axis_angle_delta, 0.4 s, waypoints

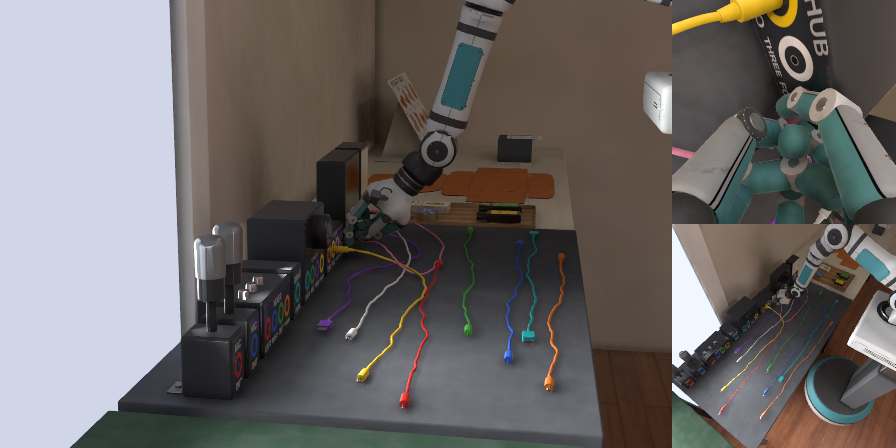R 710 -21 39, 65 0 -76, 23 -95 21, 14, tips 0 13 125, 9 -8 145, 3 12 145, 15 -11 104, 22 8 81. Base. Camera 360 1984 519, 19 -96 -21, -98 -19 0

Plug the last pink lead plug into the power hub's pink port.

position: 0.4 0.0 0.1; rotation: 0.02 -1.00 0.02 0.3; gripper: 2.5; thumb: 0.0 1.4 -2.3; index: -0.8 2.2 -1.0; middle: 0.6 -2.3 -1.0; ring: -0.3 -0.6 -1.0; little: -0.2 -0.2 1.3
base: 0.0 0.0 0.0
